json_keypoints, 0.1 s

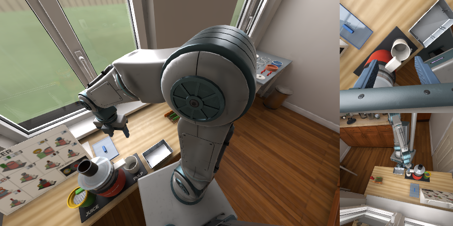R 337 231 314, 1 1 -100, -44 -90 -1, 65. Base. Camera -4 120 774, 61 -26 -75, -39 -92 0
{"arm": {"points": [336.4, 229.8, 434.0, 355.8, 269.0, 314.4, 318.4, 192.4, 313.7]}, "base": [0.0, 0.0, 0.000]}

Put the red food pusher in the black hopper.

{"arm": {"points": [359.8, 182.0, 417.5, 379.4, 220.3, 297.7, 342.4, 143.5, 297.4]}, "base": [0.0, 0.0, 0.001]}
